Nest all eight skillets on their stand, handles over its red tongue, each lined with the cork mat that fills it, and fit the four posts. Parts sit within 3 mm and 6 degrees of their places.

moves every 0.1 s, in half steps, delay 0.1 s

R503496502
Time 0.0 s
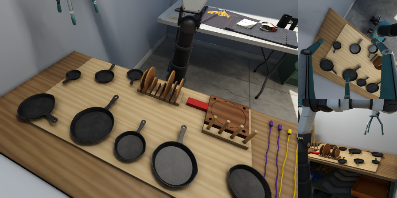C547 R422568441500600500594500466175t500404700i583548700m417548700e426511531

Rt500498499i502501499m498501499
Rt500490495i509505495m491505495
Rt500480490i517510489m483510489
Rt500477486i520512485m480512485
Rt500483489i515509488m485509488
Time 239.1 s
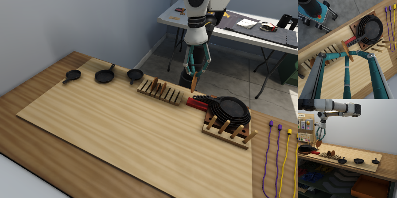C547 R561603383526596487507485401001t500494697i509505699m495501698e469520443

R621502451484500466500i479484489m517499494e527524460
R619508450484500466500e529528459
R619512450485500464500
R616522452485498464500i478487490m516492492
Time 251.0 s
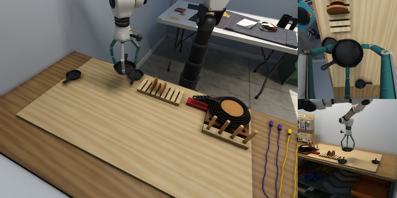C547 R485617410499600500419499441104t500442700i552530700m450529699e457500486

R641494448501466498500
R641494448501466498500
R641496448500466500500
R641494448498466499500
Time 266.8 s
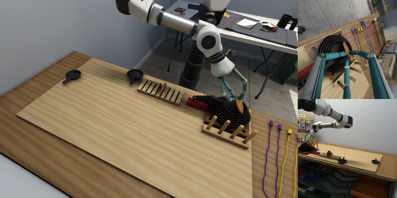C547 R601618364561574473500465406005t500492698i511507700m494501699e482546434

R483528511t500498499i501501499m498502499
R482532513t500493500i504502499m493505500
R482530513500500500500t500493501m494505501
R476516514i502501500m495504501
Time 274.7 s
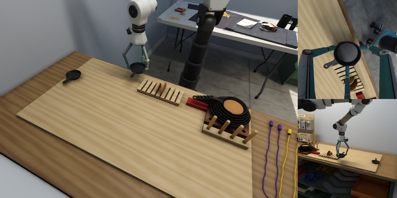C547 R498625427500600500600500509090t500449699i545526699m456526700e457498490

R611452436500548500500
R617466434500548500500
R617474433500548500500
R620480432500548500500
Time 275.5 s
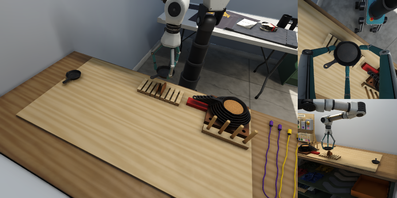C547 R533618406500600501592500460090t500449699i545526699m456526700e462521458

R620484432498550499500e560552387
R619482433498550499500
R619482433498548499500
R619484433497548501500
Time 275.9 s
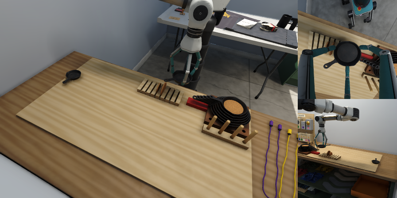C547 R554616393500600500575500434090t500449699i545526699m456526700e473530439

R620484432497548501500
R620484432500548500500
R620484432500550500500
R619484433498550499500
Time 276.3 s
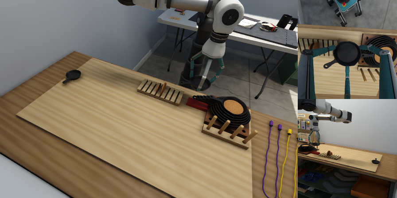C547 R571614383500600500557500418090t500449699i545526699m456526700e489537422

R621486434498548499500e608520425
R621490434498548499500e611516431
R619494433498548499500
R616504436498548499500
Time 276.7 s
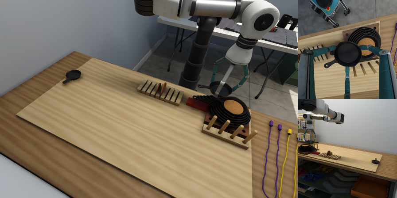C547 R590613371500600500533500405088t500450699i544525699m456525700e508540410

R599514445497542501500
R571526462497534501500
R544526479497522501500
R520518493498512499500
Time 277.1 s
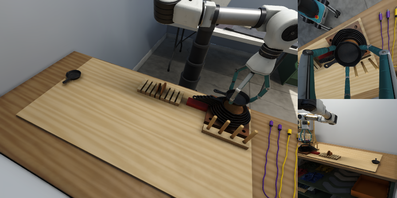C547 R604617364499600500512500401088t500450699i544525699m456525700e522544405

hold
hold
R501498503i491496499
hold
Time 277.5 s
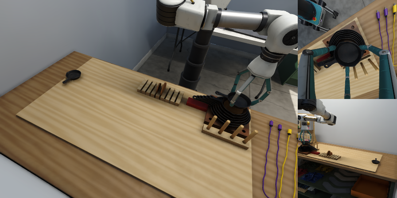C547 R604618363500600499510499401088t500450699i544525699m456525700e523545405

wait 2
R500510504503500502500
R500522504507500504500
R500532504
R501530503
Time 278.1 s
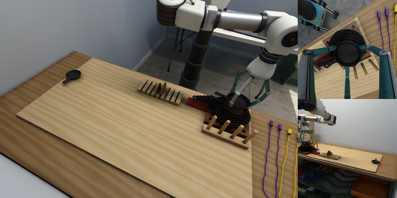C547 R604621363499600502510502401088t500450699i544525699m456525700e524546405

R501520503
hold
hold
hold
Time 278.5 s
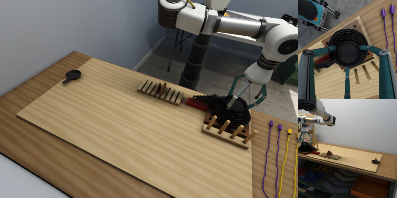C547 R604624363498600503510503401088t500450699i544525699m456525700e524547405

hold
Rt500503500i495498500m505497500
Rt500501500i500500501m500500501
Rt500499500i501500500m499500500
Rt500498500i501500500m499501500
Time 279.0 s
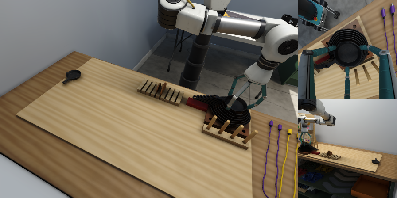C547 R604624363498600503510503401091t500449699i545526700m455526700e524547405

Rt500497500i502501499m499501499
Rt500497500i502501500m498501500
Rt500492500i506504500m493504500
Rt500492500i507505500m493504500
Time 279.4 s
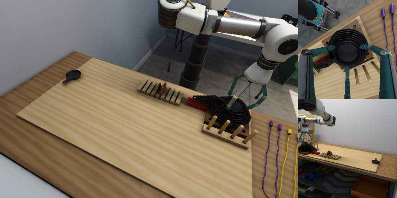C547 R604624363498600503510503401100t500444699i549528700m451528700e524547405

Rt500494500i505503500
hold
R503496504
R503494504
R503488504
R501480503
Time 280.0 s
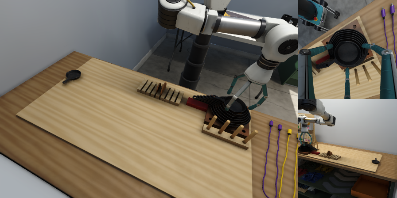C547 R604623364498600503510503401111t500438699i554531700m446531700e524547405

R501466503
R502452501
R502440501e497468489
R502436501
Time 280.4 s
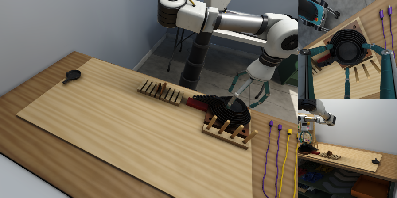C547 R604618363499600502510503401111t500438699i554531700m446531700e524544404

R501442503
R501456503
R501474503
R501486503
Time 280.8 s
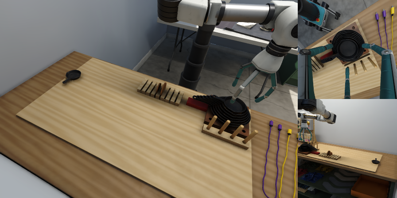C547 R604610363498600502510503401111t500438699i554531700m446531700e523540403

hold
R503496504
hold
hold
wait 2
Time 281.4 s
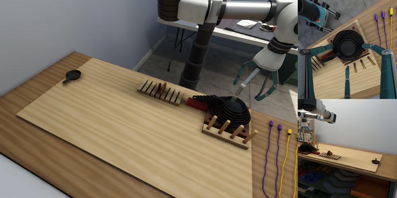C547 R604609364498600503510503401111t500438699i554531700m446531700e523540403

R485500510t500506500i495498500m505497500
R465504517t500512500i490495500m509495500
R434508532t500512500i490494500m510494500
R410512544t500512500i490494500m510494500
R391516552t500512500i490494500m510494500
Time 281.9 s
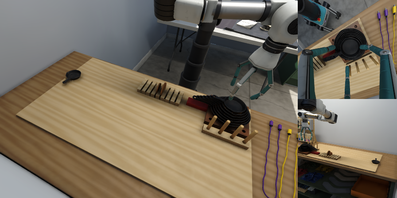C547 R595610367498600502510502401085t500452699i543525700m457525700e514541407

R382518556t500512500i490494500m510494500
R378518558500500500500t500512500i489494500m510494500
R378518558t500512500i489494500m511494500
R378518558498500499500t500512500i489494500m511494500e387476584
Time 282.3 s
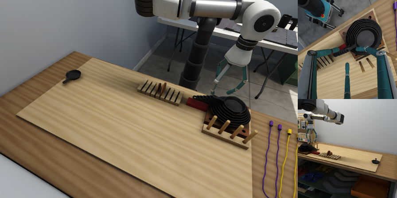C547 R576614376499600502510502401053t500469699i529517700m471517700e496540418

R378516558t500505500i490494500m510494500e391468588
R377518560t500504500i495497500m505497500
R377518560t500503499i497498499m502499499
R377518560500502500500t500508498i493496497m507496497
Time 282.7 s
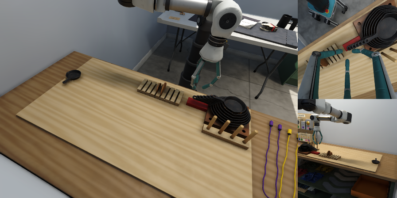C547 R558616384499600501510501401034t500476699i520512700m480512700e479535433

R378518558t500501500i498499500m502499500
R381516558t500503500i494497499m506497499
R388516554t500497501i503502501m497502501
R406512546i503502501m497502501
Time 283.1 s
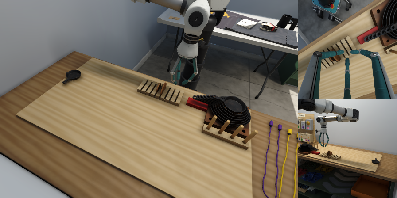C547 R538620393500600501509501400023t500481699i515509698m485509698e467527449

R428510535t500497501
R458504522
R480502512
hold
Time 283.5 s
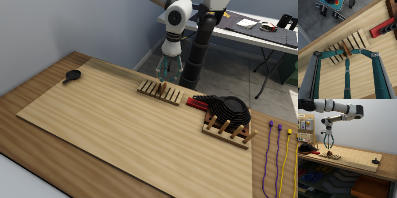C547 R527622398500600501509501400032t500477700i519511699m481511699e463522457

hold
R501496503498500499500
hold
hold
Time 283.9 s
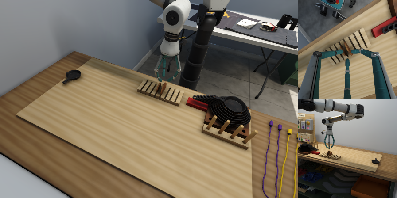C547 R526622399500600500509500400032t500477700i519511699m481511699e462522458

hold
hold
R502510501t500501500i500499500
R502524501t500505498i494496498m506497498
R502538501t500502500i498499500m502499500
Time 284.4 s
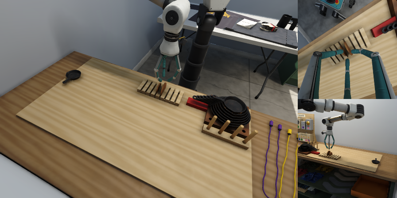C547 R526623398500600500509500400028t500479699i518510699m482511699e462522457

R502546501499500502500t500501500i499499500m501499500
R502544501t500505499i495497499m505497499
R501536503t500501500i500500501m500499500
R502522501t500503499i495498499m504497499
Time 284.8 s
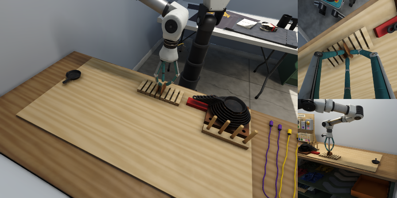C547 R526630398499600500509500400019t500483698i513507699m486508698e463525456

Rt500499501i502502501m498501501
hold
hold
R503498504
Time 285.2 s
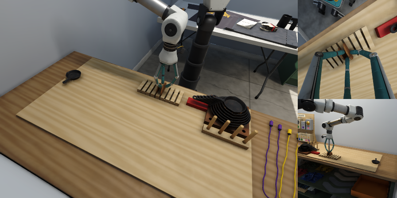C547 R526632398499600500509500400022t500482699i515509699m485509699e464526456

hold
Rt500504500i496497500m504498500
R503498502
Rt500505500i496497500
Rt500504500i496498500m504498500
Rt500504500i496498500
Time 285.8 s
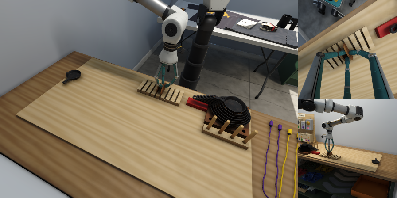C547 R527632398499600500510500400011t500488699i510506700m489506699e464526455

Rt500505500i495498500m504498500
Rt500499500i500500499m504498500
Rt500499500i500500499m504498500
R502496501m505498500
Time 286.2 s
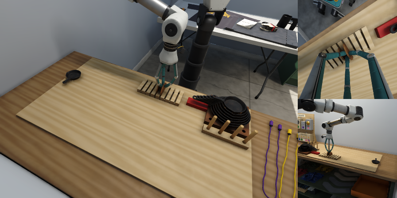C547 R527632398499600500510500400008t500489700i510506700m492504700e464526455

R502494501t500504499i495497498m504498498
R502482501t500510497i487492495m511494495
R503464504t500515494i479488491m518490491
R506440501497500496500t500514494i478488490m519491491
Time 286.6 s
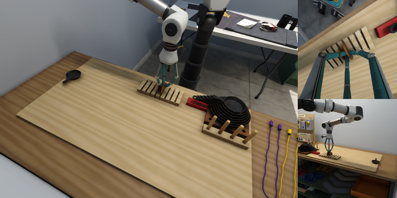C547 R526630398499600500509500400002t500493698i510505699m495501698e463525456

R512414500494500490500t500514494i478488490
R530402491492500482500t500513495i478487490
R557402479489500475500t500513495m518491491
R586416465488500473500
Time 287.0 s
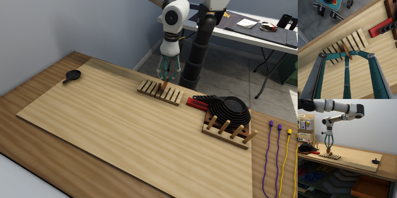C547 R531616396507600496509495401001t500494698i509505699m496501698e461520460

R605436455486500472500
R617454450486500472500
R620468448486500472500
R622480449486498472500e525528450
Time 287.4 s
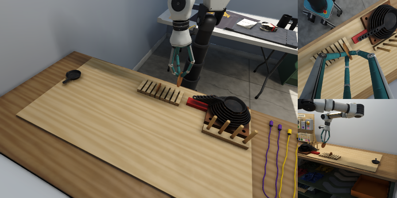C547 R547608389521597489508487401001t500494698i509505699m496501698e464523454

R625486448487498470500e528532449
R626490446487500470500e532532447
R626492446487500470500
R626494446487500470500
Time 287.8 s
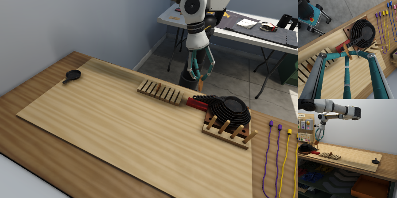C547 R568605379536592483506479402001t500494698i509505699m496501698e469529444

R625498448487500470500
R623506447487500470500
R622514449487500470500
R604524457488500473500
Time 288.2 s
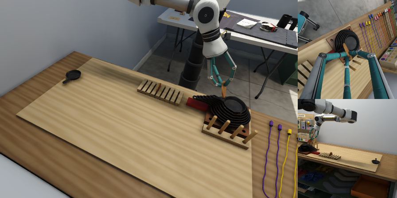C547 R591606368552582476501471404001t500494698i509505699m496501698e477537436

R576534471489500478500
R545532484493500484500
hold
R509508500
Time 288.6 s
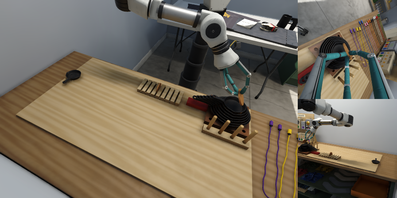C547 R601610364560575473499467405001t500494698i509505699m496501698e482545433

R503502502
hold
hold
hold
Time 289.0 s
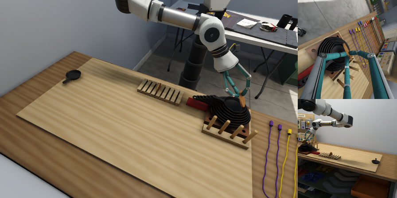C547 R601611364561575473498467406001t500494698i509505699m496501698e482545434

hold
R503510502495496502500
R504522500492494502500
R503532502492494502500
R503530502
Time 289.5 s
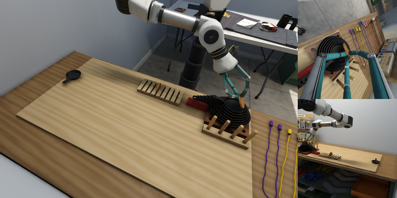C547 R602614364561574472501464407001t500494698i509505699m496501698e482546434

R503520502
hold
hold
hold
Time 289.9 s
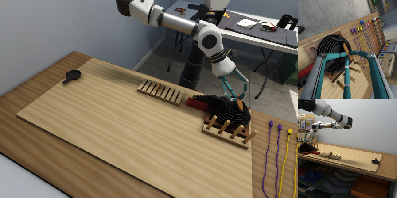C547 R602617363561574472502463407001t500494698i509505699m496501698e483548434

hold
R500500504t500510496i484490493m514493494
R498502503503502499500t500503499i494497498m505498498
R494506506505504498500t500499500i501500500m499500500
R492510507506506497500t500499500i501501500m499501500
R489514508505506498500t500498500i501501500m499501500
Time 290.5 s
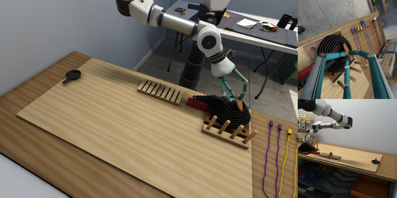C547 R601617364561574472500465406004t500492698i511506700m494501698e482548435

R488518509t500498500i501501500m498501500
R488520509t500495500i504502500m494504500
R488520509t500494501m493505501
R482508513i502501500e483486514
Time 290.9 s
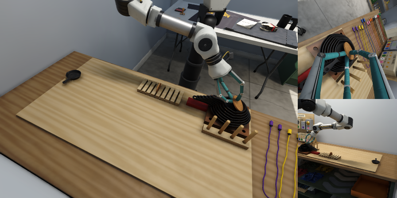C547 R599621365561575472498467406013t500488698i514508700m490504698e481548436

R476492514t500497501m498503501e475474516
R472464517m499502500
R473442515
R479432513
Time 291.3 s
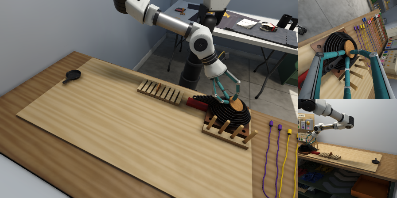C547 R594618367561574472498466406020t500484699i515509700m486508699e477544439

R484438512500500500500
R492456510
hold
hold
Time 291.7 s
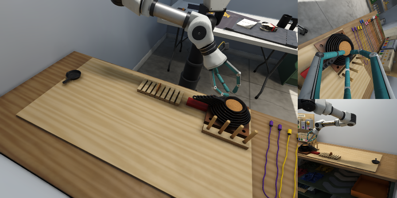C547 R592610368561574472498467406020t500484699i515509700m486508699e475540440

hold
hold
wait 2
R483500506499496502500t500494500i504502500m495503500
R458502513500490504500t500488500i509505500m490506500
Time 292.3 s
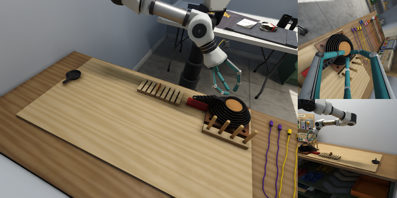C547 R592610368561574472498467406021t500484699i515509700m486508699e474539441

R423506524502480508500t500484500i513508500m486508500
R396510531503472511500t500484500i515508500m485508500
R377512537504468514500t500484500i515509500m485508500
R369512539504464514500t500484500i515509500m485509500
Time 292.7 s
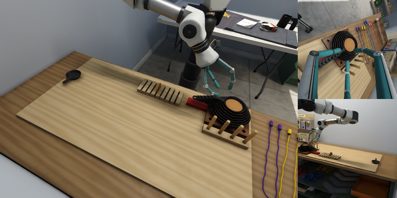C547 R579611372560577479509467406059t500464699i531518700m469518699e468531447

R365510542503464515500t500483500i515509500m485509500
R365512542503462515500t500487500i512507500m488507500
R365512542502462517500
R365512542502462517500
